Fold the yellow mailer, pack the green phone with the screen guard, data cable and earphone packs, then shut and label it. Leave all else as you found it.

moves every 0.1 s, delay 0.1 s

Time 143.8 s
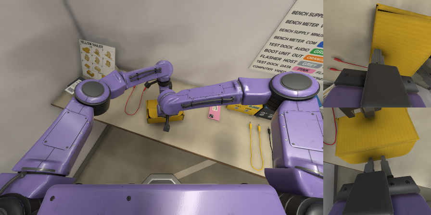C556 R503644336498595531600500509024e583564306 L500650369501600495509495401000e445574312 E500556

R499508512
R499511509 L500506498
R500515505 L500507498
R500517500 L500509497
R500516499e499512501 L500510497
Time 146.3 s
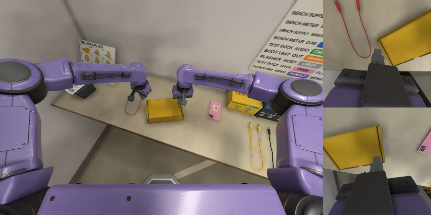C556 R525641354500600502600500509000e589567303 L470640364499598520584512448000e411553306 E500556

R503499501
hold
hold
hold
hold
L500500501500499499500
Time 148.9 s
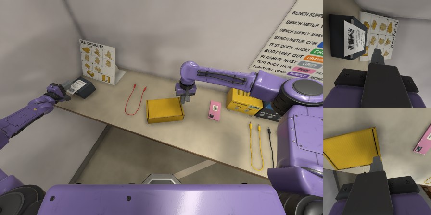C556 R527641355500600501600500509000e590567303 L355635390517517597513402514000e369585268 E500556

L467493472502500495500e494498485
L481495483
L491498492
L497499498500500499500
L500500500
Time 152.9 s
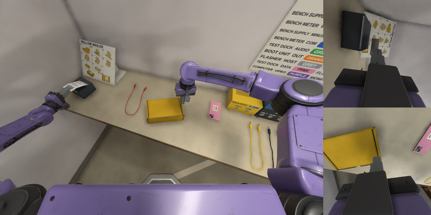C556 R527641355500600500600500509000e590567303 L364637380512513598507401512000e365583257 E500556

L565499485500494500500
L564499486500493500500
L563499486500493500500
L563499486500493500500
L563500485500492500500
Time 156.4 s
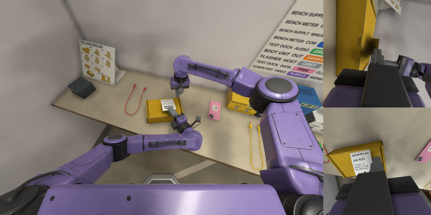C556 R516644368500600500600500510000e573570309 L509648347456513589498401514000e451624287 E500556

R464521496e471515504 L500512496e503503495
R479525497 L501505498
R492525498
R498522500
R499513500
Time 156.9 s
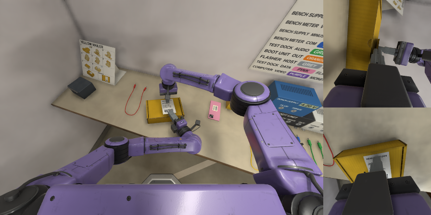C556 R506653367500600500600500510000e565576310 L509651346456513589498401514000e452625286 E500556

L499500500500500500512
R500505500 L499498500
L500497498
L501496494
L502496488e499509491
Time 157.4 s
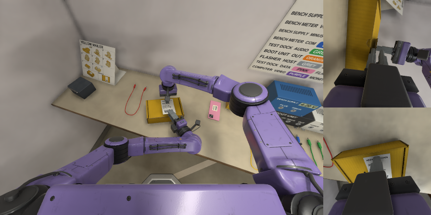C556 R506655367500600501600500510000e564577311 L509650345456513589498401514012e452625286 E500556

L502495480e498516481
L499493474500500500522e495522472
L482489475e479528465
R500503499 L461485480e462530461
R500496496 L444482490e448522470
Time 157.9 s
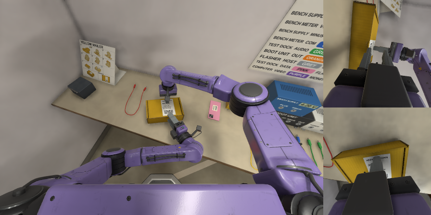C556 R506654367500600501600500510000e564577311 L504646334457515589498401515034e444635274 E500556

R501489491 L439480499
R503489480 L439480505
R504496472e522493497 L440480507
R503508477 L440480509
R501514487 L443481509
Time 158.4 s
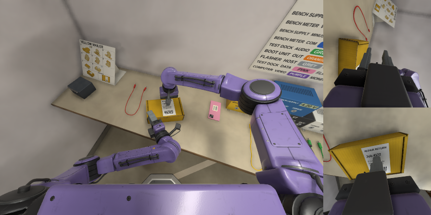C556 R507652359500600501600500510000e570574310 L479638335457514589498401515034e423637270 E500556

R500513496 L460487507
R500505499
R501495496 L496499501
R501488490499499500500
R502488480
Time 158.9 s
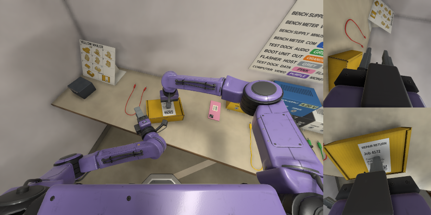C556 R507653356500600500600500510000e573573309 L466634337456514589498401514034e408632271 E500556

R503496472e517493496
R503508477e511501497
R502515487e504507499
R501513496e500508500
R500504499
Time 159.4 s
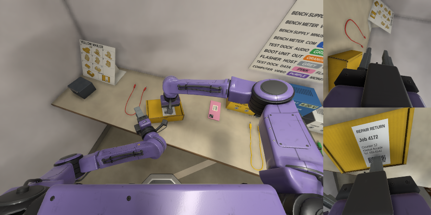C556 R508655348500600500599500510000e577573308 L466633338456514589498401514034e408632271 E500556

R503485500
R508466500
R520456502e522476492
R530459500500500500540e528480489
R540466500e536485484
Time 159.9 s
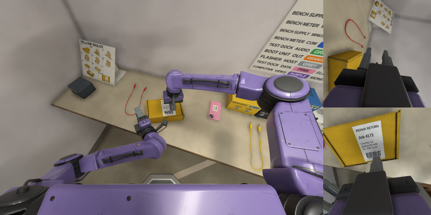C556 R513644348500600501599500510000e581567307 L466633338456514589498401514034e408632271 E500556

R545471500e538488481
R549475499 L500500500
R547478498
R532486498
hold
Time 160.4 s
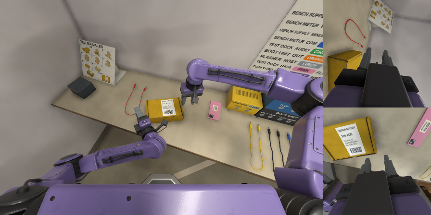C556 R533631347500600501599500510040e598561298 L466633337456514589498401514034e408632271 E500556

R503499500
hold
hold
hold
hold
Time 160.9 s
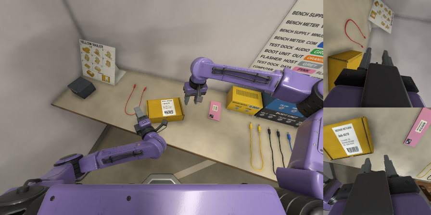C556 R535631347500600500599500510040e600560296 L466633337456514589498401514034e408632271 E500556

hold
R500499499
hold
hold
hold
B500500499
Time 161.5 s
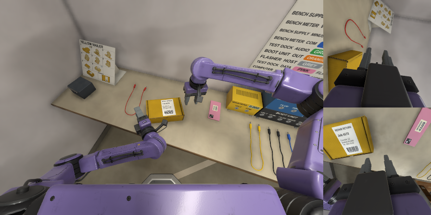C556 R535630347500600500599500510040e600560296 L466633337456514589498401514034e408632271 E500556

B503500491
B509500475
R502501501 L501500501 B515499457
B519499444
L503501502 B522499436
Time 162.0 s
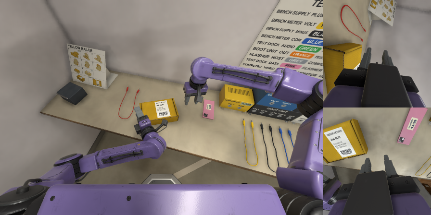C556 R536630347500600500599500510040e599560297 L466633338456514589498401514034e408632268 E500556

B524499434
R500499499 B522499436
B519499445
B515499458
B509500475
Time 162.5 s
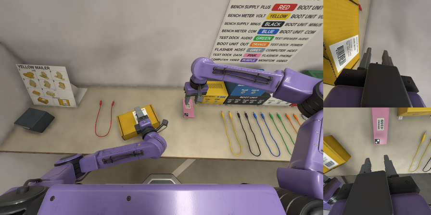C556 R536631347500600500599500510040e599560296 L466633337456514589498401514034e407632268 E500556

R498499499
L497499498
hold
R499500500
hold
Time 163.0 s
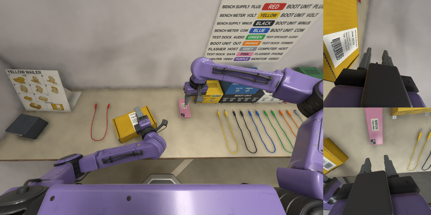C556 R536630347500600500599500510040e601560296 L466633338456514589498401514034e408632271 E500556

hold
hold
hold
hold
L500498502501501501500
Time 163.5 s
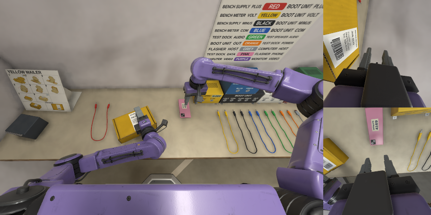C556 R535630347500600500599500510040e600560296 L466633338456514589498401514034e408632271 E500556

L501494504503502502500
L502488508506503503500
L503481511510505505500e495495506
L505475514513507507500e493493507
L508471516515509509500e491490509
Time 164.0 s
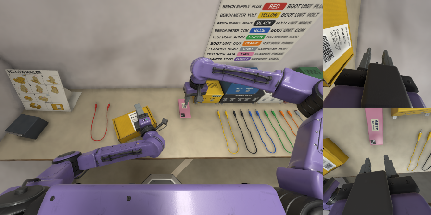C556 R535630347500600500599500510040e600560296 L467628341460503592504400505034e407630273 E500556

L512466517518512510500e489486512
L516463517519514512500e487483514
L520462516520517514500e485480515
L524462514521520516500e483478515
L528464512520522517500e481475515
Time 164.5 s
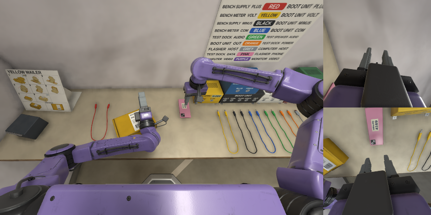C556 R535631347500600500599500510040e600560296 L474612348483470594519406473034e402624278 E500556

L532469510519524519500e481472514
L535476507517526522500e480470513
L535486505513527524500e479468511
L533496505509528527500e478466509
L528507506505527529500e478464507
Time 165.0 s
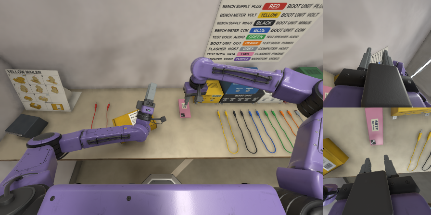C556 R535630347500600500599500510040e600560296 L491600352538449577530428437034e392608286 E500556

L520519507501525531500e478463504
L510529509497522533500e479463501
L498538512492518534500e479462498
L484544516488513535500e480462496
L470547519485508535500e480465492
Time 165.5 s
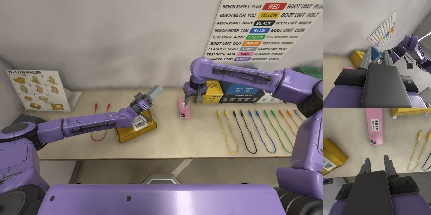C556 R535631347500600500599500510040e600560296 L495612356577479560539441429034e384596287 E500556

L455548522482503534500e481467489
L442546522480498533500e482469487
L430541521480493532500
L421535519480489531500
L415529516480485528500
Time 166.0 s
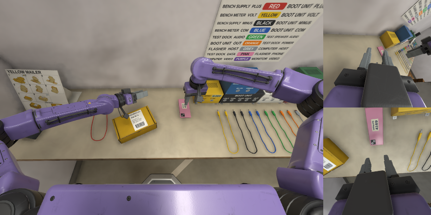C556 R535630347500600500599500510040e600560296 L471633366573537558568451445034e376580282 E500556

L411523512481482526500
L410516507482481523500
L412510502484480521500
L417505498486479519500
L423501494488479517500
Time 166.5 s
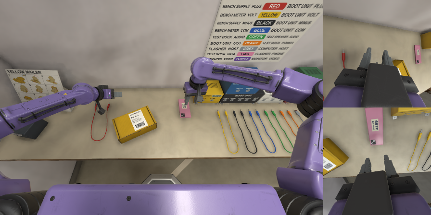C556 R535630347500600500599500510040e600560296 L430641371534575557594472481034e370572273 E500556

L430498492489481515500e495490487
L438497490490482513500e496491489
L447496489492484511500e497492491
L456495489494487509500e497495491
L466495491495490507500e497498492
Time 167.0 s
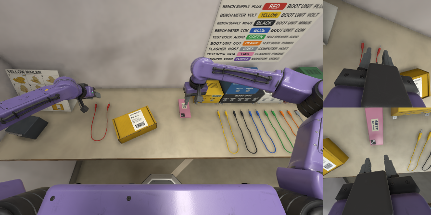C556 R535630347500600500599500510040e600560296 L397640366498587549599494515034e367568265 E500556

L475497493496492506500e499499497
L484498495498494504500
L492499498
hold
hold
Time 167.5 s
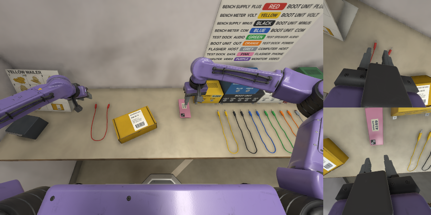C556 R535631347500600500599500510040e600560296 L390639364489588546597500523034e366568264 E500556

hold
L498521506499502500500
L496542513498503500500
L494556517498504500500
L494555517499504500500
L496546512
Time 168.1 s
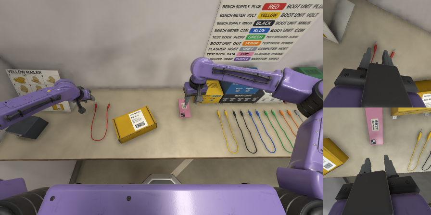C556 R535631347500600500599500510040e600560296 L388654369491589544598500520034e370570274 E500556

L497536508500502500500
L498526504
L499520502
L500512501e502507502
L500505501501500500475
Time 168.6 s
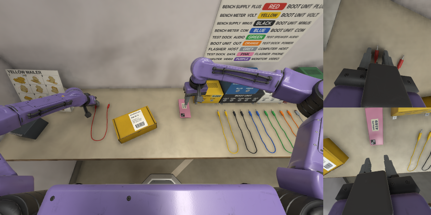C556 R535631347500600500599500510040e600560296 L387669372492589544598500517034e374574280 E500556

hold
hold
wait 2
L500500500500500500497
L499499500500499500500
L494495503501494501500
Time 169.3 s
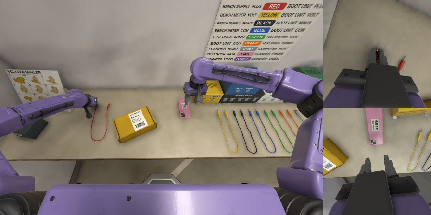C556 R535630347500600500599500510040e600560296 L387669372492589545598500517011e374574279 E500556

L488491508502487501500
L480491515503480502500
L474494520503475502500
L469498522504472503500
L468499522504472503500
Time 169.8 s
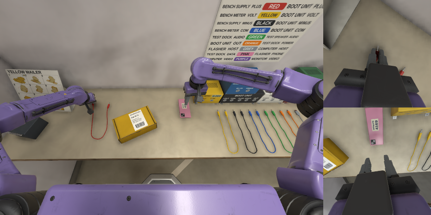C556 R535630347500600500599500510040e600560296 L379666378478587544590501543011e378574286 E500556

L469501521504473503500
L471502519504474503500
L477505516503478502500
L484506511502484502500
L492505506502491501500
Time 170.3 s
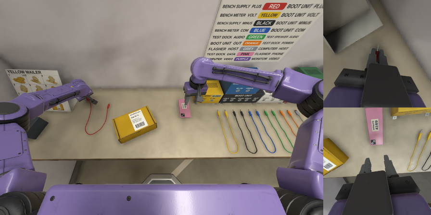C556 R535630347500600500599500510040e600560296 L366667387458584535566501576011e390579296 E500556

L497502502501496501517
hold
hold
hold
L500500500
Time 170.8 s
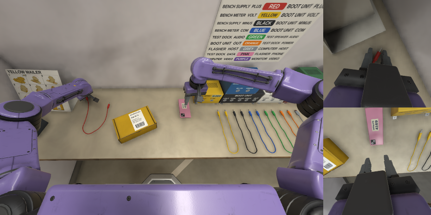C556 R535630347500600500599500510040e600560296 L365668388456583534561500579028e391580297 E500556

hold
L500498499
L502492498e494497496
L505485496
L508477494
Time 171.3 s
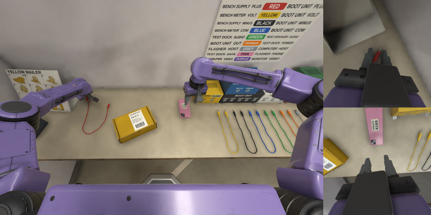C556 R535631347500600500599500510040e600560296 L365667388456583534561500579028e390580296 E500556

L513473492500502500506
L523479489499511499500
L535490485497521499500
L542497483496528498500e479492478
L545500483496531498500e481497478
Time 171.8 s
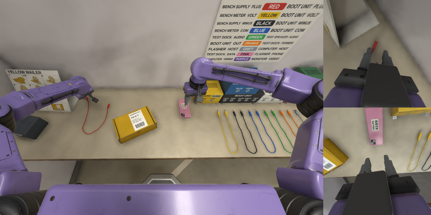C556 R535631347500600500599500510040e600560296 L375658383463584539574501567034e382572290 E500556

L545500483496531498500
L546500483496531498500
L546500482496531498500
L546500482496531498500
L544500482496529498500
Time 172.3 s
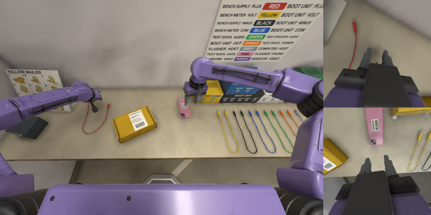C556 R535630347500600500599500510040e600560296 L398658374489588547598502519034e374569281 E500556

L538500484497526498500
L526500490498517498500
L512501495
hold
hold
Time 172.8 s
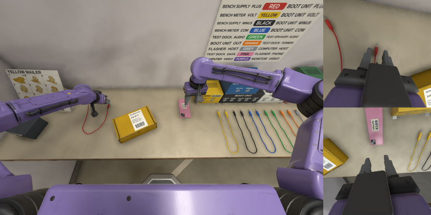C556 R535630347500600500599500510040e600560296 L409658369502589545600500495034e373569279 E500556

hold
L499514505
L499527510500499500500e510511516
L499531510e511513517
L500524506500499500500e509510511
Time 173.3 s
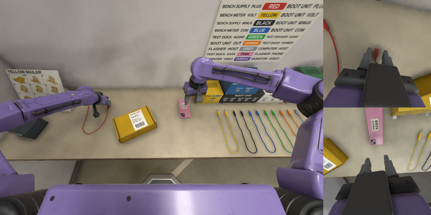C556 R535630347500600500599500510040e600560296 L408664372502589545600500496034e375570282 E500556

L500513502e504506505
L500505499500500500475
L500500499
hold
hold
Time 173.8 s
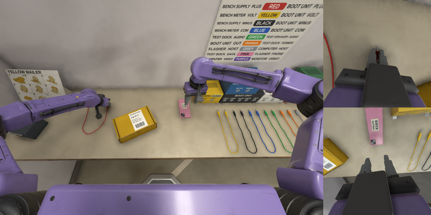C556 R535630347500600500599500510040e600560296 L409669372502589545600500496011e377573285 E500556

hold
L500500500500500500497
L499499500500499500500
L494496504501495500500
L488493510501490501500
L482492521502483501500
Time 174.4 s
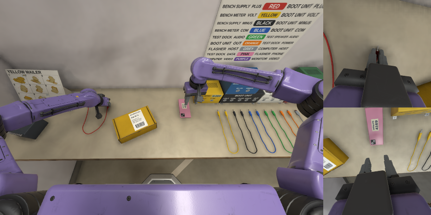C556 R535630347500600500599500510040e600560296 L407668373500589545600500500011e378573285 E500556

L479494531502477501500
L477497538503473501500
L476499539503472501500
L469499531504472501500e524511522
L462498520504471502500e518512515
